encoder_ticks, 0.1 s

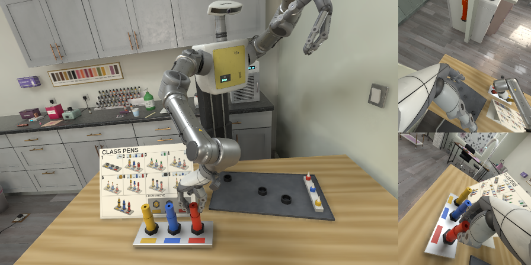R joints 70 53 -94 37 -96 93 -45, 640 -546 114, 0 0 -100, -72 -70 0, 20, tips 15 32 134, 26 68 135, 7 67 135, -11 47 60. L joints 110 2 -31 32 71 -101 81, 693 -204 586, -42 -54 -73, -79 -17 59, 104, tips 9 10 133, 25 -112 135, 6 -113 135, -11 -113 131. Torso joints 895. Base. Camera 1109 -708 593, -83 38 -40, 46 88 -12
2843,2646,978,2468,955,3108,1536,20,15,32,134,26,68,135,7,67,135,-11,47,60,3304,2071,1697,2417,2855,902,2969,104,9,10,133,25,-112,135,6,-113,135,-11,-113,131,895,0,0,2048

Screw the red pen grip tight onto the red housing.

2842,2644,979,2462,958,3110,1536,5,15,39,132,25,64,134,7,64,134,-11,47,60,3306,2070,1697,2414,2855,903,2967,104,9,10,133,25,-112,135,6,-113,135,-11,-113,131,894,0,0,2048
